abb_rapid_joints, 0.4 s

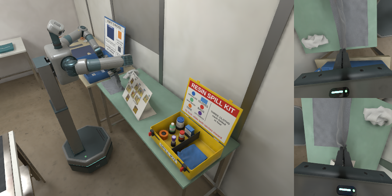R joints 92 26 -118 124 -122 68 21, 519 -81 981, 28 4 -96, 96 -6 28, 3. L joints 95 40 -118 130 -120 67 3, 517 170 1007, 27 -5 -96, -96 6 -27, 2. Torso joints 855. Base. Camera -166 -1659 2094, 43 65 -63, 82 -57 -4
T_ROB_R: MoveAbsJ [92.5,25.7,-118.0,124.2,-121.9,68.2,20.7], vmax, fine, tool0;
T_ROB_R: g_MoveTo 3.0;
T_ROB_L: MoveAbsJ [95.4,40.3,-118.1,129.6,-120.2,66.6,3.5], vmax, fine, tool0;
T_ROB_L: g_MoveTo 2.0;
Set_torso [854.8];
Set_base [0.0,0.0,0.0];

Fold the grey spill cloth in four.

T_ROB_R: MoveAbsJ [95.7,25.9,-116.4,112.8,-103.2,63.1,3.8], vmax, fine, tool0;
T_ROB_R: g_MoveTo 5.9;
T_ROB_L: MoveAbsJ [99.5,37.2,-116.8,116.1,-99.5,63.7,-13.2], vmax, fine, tool0;
T_ROB_L: g_MoveTo 0.4;
